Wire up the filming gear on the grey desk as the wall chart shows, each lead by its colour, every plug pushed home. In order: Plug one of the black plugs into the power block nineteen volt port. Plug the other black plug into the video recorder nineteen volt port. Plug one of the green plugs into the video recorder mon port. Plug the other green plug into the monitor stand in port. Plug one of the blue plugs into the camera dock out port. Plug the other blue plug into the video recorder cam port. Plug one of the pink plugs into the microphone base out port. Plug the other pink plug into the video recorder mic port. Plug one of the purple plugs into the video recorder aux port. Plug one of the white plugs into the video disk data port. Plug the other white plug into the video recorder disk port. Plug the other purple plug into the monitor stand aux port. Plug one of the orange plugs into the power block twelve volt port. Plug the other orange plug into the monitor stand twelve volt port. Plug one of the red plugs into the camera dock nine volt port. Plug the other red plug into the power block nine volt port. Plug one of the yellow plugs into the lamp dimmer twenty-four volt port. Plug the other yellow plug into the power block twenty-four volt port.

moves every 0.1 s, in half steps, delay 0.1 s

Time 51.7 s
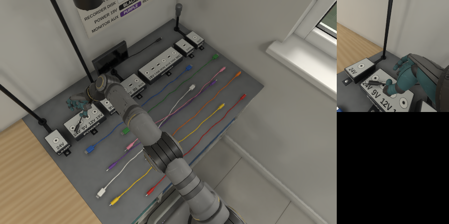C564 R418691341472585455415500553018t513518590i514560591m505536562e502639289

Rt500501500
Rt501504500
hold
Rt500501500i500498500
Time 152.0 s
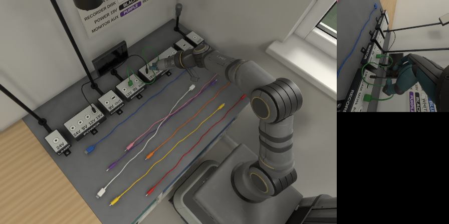C564 R498677390474581552404485476018t514518591i514560592m506537562e566606312

R539510535475546492500
R541510537474548494500
R541510537476548494500
R541510537478550496500
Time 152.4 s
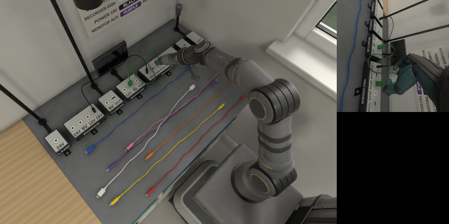C564 R505679395489589545401487502018t514518591i514560592m506537562e565606311

R543512540478548496500
R545512540478550496500
R547514542478548496500
R551514546480550498500
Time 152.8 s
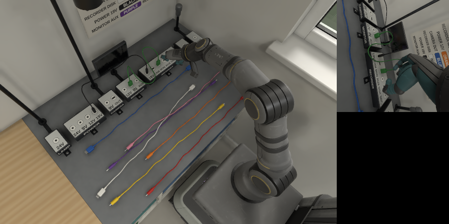C564 R512681401502593535404491528018t514518591i514560592m506537562e562607312

R558516551480550498500
R564522555480550500500
R573532562480550502500
R579546564482548503500
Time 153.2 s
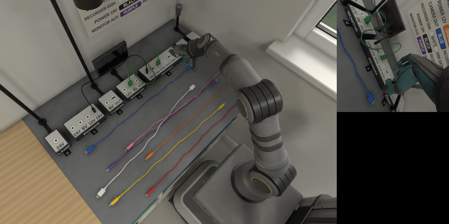C564 R521684407510597524415496552018t514518591i514560592m506537562e558610314

R572562558486542503500e494542548
R555574544490532501500
R534572527494520502500
R517560513
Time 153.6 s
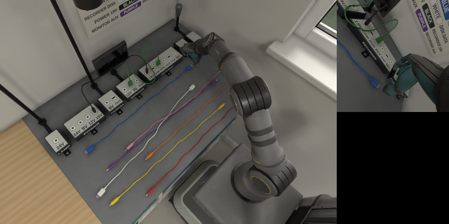C564 R531693415512598513428499569018t514518591i514560592m506537562e557616320

R506540504
R504520502500502500500
R500508500
hold
